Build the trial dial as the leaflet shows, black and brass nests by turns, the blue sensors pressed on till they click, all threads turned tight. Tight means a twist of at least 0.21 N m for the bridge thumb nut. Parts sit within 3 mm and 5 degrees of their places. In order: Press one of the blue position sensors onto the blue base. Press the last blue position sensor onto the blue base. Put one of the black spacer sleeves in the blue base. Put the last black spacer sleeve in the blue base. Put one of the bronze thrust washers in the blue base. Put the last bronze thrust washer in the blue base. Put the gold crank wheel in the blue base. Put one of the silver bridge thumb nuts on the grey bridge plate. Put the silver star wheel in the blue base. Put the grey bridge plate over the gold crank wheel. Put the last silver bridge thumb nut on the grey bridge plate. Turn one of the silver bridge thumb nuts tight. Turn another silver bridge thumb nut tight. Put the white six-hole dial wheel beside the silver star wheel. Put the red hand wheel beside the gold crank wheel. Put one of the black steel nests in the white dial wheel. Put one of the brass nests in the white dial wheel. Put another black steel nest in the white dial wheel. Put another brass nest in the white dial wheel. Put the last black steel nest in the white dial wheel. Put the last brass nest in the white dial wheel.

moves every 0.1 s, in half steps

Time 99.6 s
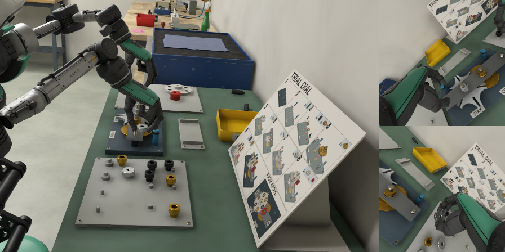C524 R479601477500600500597500525022t515528624i524565625m507565625r490543556l478541551e416577398 L469595547500600499400500508035t515477624i524429626m506427625r490460566l479461559e392562616

R485494605501488502500e549484566 L488486603502514499500i500499500
R483494606500488500500 L488490603502514499500m500499500
R483496609502488499500t502519494m499493497 L489492604501514502500
R484498608502488499500t502517495m500494498 L489496604501514502500
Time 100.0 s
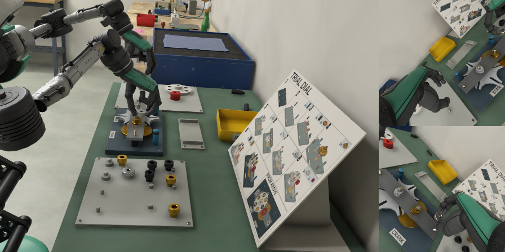C524 R476600500500600500594500534022t515528624i524566625m506565625r490543556l478541551e426575413 L466592569500600500402500518036t515478624i524428626m506428625r490460566l479461559e378569625

R486498607500488500500t502516495m500494498 L489496604500514500500
R483498606500488500500e527486581 L489496604500514500500
R482500608502488499500t502517495e521486583 L489498604501514502500
R483502606502488499500t502520494i498489496m500492497e516492587 L491500603503514500500
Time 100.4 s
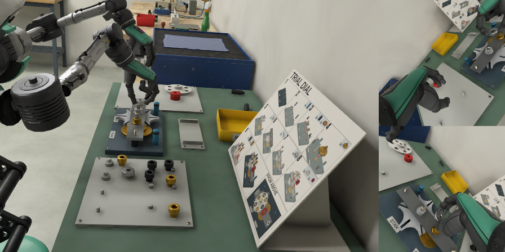C524 R473601523500600500591500542022t515528624i524566625m506565625r490543556l478541551e432573431 L464592592499600500404500528036t515478624i524428626m506428625r490460566l479461559e368574628

R483504606502488499500t503522493i498488496m500491497e512496591 L490502598502514499500
R485508605502488499500t503523492i498487496m500491496e506498590 L490506580500510500500
R485512602502488499500e501500590 L494508559500508500500
R487518580502490499500e497504569 L497504531
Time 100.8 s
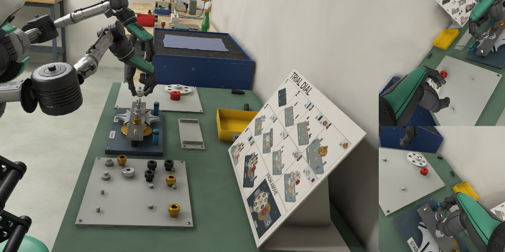C524 R470602546500600500587500550021t515529624i524566625m507565625r490543556l478541551e434572451 L462593610500600500407500536036t515478624i524428626m506428625r490460566l479461559e363576629

R492524553500492500500
R496516524
R499506506t502519494i498488496m499492497
Rt502515496i498490497m499494498
